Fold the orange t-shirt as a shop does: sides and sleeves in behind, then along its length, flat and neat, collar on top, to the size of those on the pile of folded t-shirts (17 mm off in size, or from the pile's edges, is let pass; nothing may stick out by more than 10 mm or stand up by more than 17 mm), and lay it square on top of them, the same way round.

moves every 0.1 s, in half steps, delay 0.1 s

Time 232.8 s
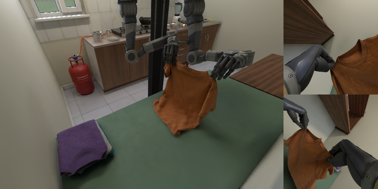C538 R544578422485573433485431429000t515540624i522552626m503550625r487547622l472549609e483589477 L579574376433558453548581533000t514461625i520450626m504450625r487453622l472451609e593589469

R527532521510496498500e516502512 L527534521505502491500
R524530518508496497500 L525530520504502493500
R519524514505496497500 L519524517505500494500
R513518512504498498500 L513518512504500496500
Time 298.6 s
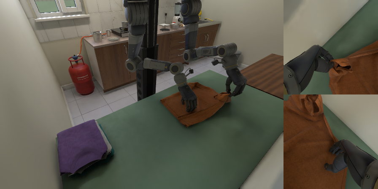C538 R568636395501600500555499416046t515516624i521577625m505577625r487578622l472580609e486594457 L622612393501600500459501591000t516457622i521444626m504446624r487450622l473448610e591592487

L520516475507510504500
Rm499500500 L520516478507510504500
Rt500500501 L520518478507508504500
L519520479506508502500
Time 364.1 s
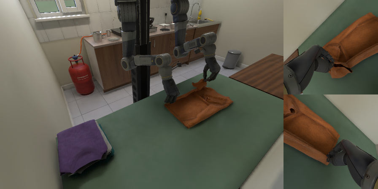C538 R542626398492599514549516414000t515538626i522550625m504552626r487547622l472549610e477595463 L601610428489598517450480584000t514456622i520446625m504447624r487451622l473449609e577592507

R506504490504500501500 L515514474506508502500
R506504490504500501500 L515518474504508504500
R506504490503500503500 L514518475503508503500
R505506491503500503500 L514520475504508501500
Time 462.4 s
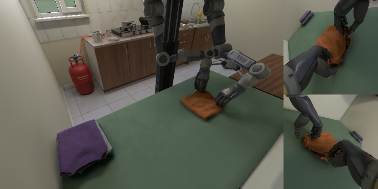C538 R600628424498597475453478415001t517544621i521560625m504561624r488557621l473558609e536590467 L621633399504600507598495518041t515481624i521425625m504425625r487424622l472422610e637580472

L500500503
L501502501498500511500
L503506503494500524500
L503508503493500529500
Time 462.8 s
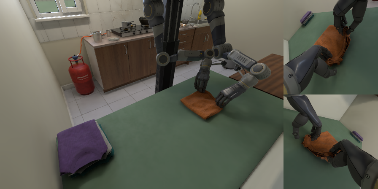C538 R600628424498597475453478415001t517544621i521560625m504561624r488557621l473558609e536590467 L622633399501600506598498518045t515483624i521423625m504423625r487422622l472420610e637580472

L503506503495500527500
L501502501496500520500
L500502503497500513500
L500500503499500507500
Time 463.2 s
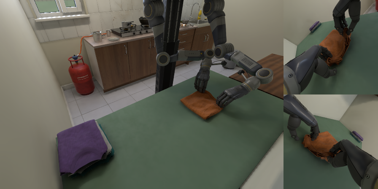C538 R600628424498597475453477415001t517544621i521560625m504561624r488557621l473558609e536590467 L622634399481598502597518518045t515483624i521423625m504423625r487422622l472420610e639579471

hold
Lt501500500
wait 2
L496500502t501497500i500501500r500506500l500506500
L495500503500500503500t501492499i500504500m500502500
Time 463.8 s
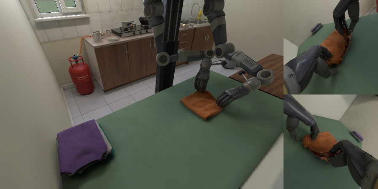C538 R600628424498597475453478415001t517544621i521560625m504561624r488557621l473558609e536590467 L622634399478598502596521518045t515483624i521423625m504423625r487422622l472420610e639579471

L493500502499500504500t501482497i500509499m500504499
L494498500499500504500t501481496i500510498m500506499r500503500l500502500
L494498500t502479495i500512498m500508499r500504500l500503500
L496498502499500504500t499509503i500498501m500501501r500501500l500501500
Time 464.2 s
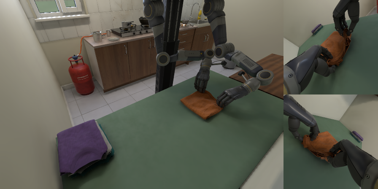C538 R600628424498597475453478415001t517544621i521560625m504561624r488557621l473558609e536590467 L621635399476597502596524518023t516468622i521431624m504427624r487428622l472426610e639579471

L496498502t499508503i500498501m500499501r500504500l501505500
L497498500499500504500t499505502i500499501m500500501r500504500
L494500500t500499500i500501500m500501500r500503500
L494500500500500503500t500504501i500500501m500503500r500499500l500499500
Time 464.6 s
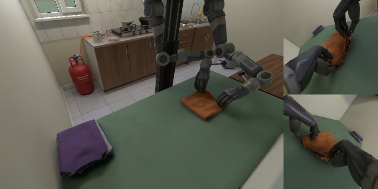C538 R600628424498597475453477415001t517544621i521560625m504561624r488556621l473558609e536590467 L621634399473596501595527518023t515469623i521433625m504429625r487433622l473431610e639578470

L495500503499500504500t500499500i500501500m500501500r500502500l500502500
L496498502t501493498i500504499m500502499
L496498502500500503500t501485496i500507498m500503499r500503500l500503500
L494498500499500504500t501483495i500508498m500504499
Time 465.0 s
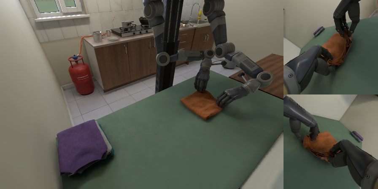C538 R600628424498597475453478415001t517544621i521560625m504561624r488556621l473558609e536590467 L620635399470595501594529517019t516468623i521435625m504432625r487435622l473433610e639578470

L494500500t502481492i500510497m500506499r500502500
L496500502500500503500t502483493i499510497m500506499r500502500l500502499
L496500502499500504500m500505499r500503500l500503499
L496500502t501488495r500503500l500503500
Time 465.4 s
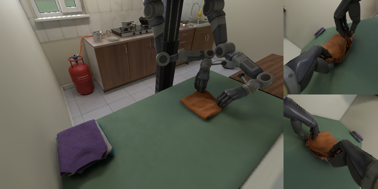C538 R600628424498597475453477415001t517544621i521560625m504561624r488557621l473558609e536590467 L619635399468595501593532517002t517455620i521439624m504437624r487437622l473435609e639577469

Lt501491496i500510497r500503500l500503500
Lt500496499i500507499m500502500
Lt500499500i500505499m500501500
Lt499501501i500504500r500502500l500501500
Lt499502501i500502499l500501500
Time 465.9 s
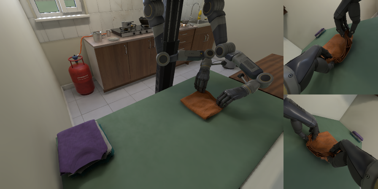C538 R600628424498597475453477415001t517544621i521560625m504561624r488556621l473558609e536590467 L619635399466594500593533517002t516456621i520439625m504438624r487440622l473439609e639577469

Lt499503501i500501500m500500501
Lt499503501r500501500l500501500
Lt500503501m500499501
Lt500503501
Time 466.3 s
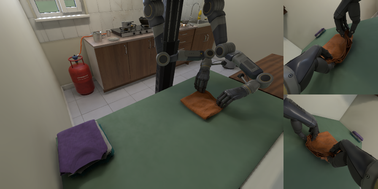C538 R600628424498597475453477415001t517544621i521560625m504561624r488556621l473558609e536590467 L619635399466594500593533517006t516460623i521440625m504438625r487442622l472440609e639577469

Li500499500r500501500l500501500
hold
hold
Rt500507498i500491497m500498500 L499494501t500501500
Rt500509497 L500492503t500504501i500498501m500498501r500497500l500497500
